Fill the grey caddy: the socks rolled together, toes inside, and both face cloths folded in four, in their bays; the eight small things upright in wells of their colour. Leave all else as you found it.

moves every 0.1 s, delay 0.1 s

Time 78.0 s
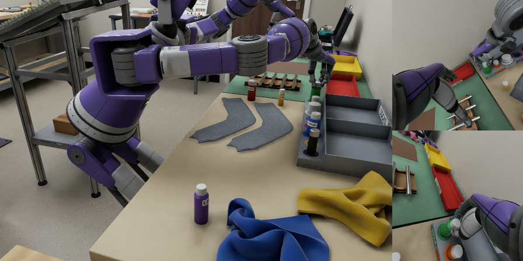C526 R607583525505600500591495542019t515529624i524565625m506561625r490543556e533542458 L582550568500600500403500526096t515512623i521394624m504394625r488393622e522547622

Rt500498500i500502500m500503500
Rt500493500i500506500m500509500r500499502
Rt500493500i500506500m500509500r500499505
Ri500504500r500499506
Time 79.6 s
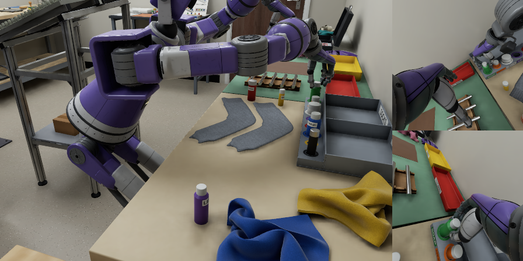C526 R607583525505600500591495542035t515522624i523572625m506572625r490540566e533542458 L582550568500600500403500526096t515512623i521394624m504394625r488396622e522547622

Li502500500r502558455
Lr503535450
hold
Lr501501490
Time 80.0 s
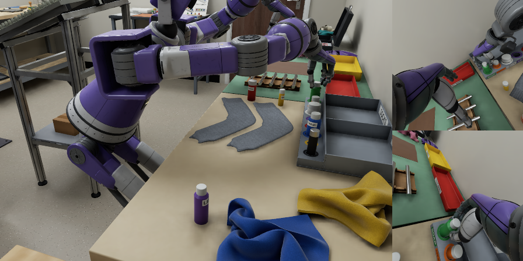C526 R607583525505600500591495542035t515522624i523572625m506572625r490540566e533542458 L582550568500600500403500526096t515512623i523394624m506394625r490460571e522547622

Lr500500495
R500499500t500497500i500503500m500503500 Lt500496501i500507501m500504500
R500495500 L500500499t500491501i500512501m500509500
R500489500 L500501497500501500500t500489501i501514500m500512500
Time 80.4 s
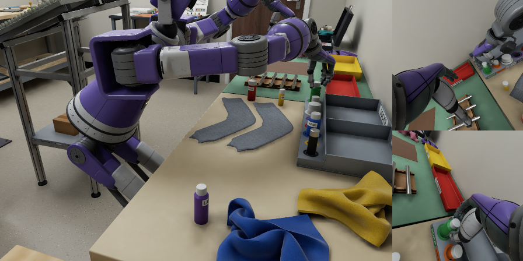C526 R607582525505600500591495542038t515520624i523574625m506574625r490540566e533542458 L582550568500600500403500526096t515510624i523400625m506396625r490460567e522547622

R500483500 L500502496t500487500i501512500m500512500
R499478499 L499502495500501500500t500488500i500512500m500512500
R495474495 L499502494500502500500t500488500i500513500m500512500
R490475488500501500500e496482485 L499502492500503500500t500487500i500511500m500512500
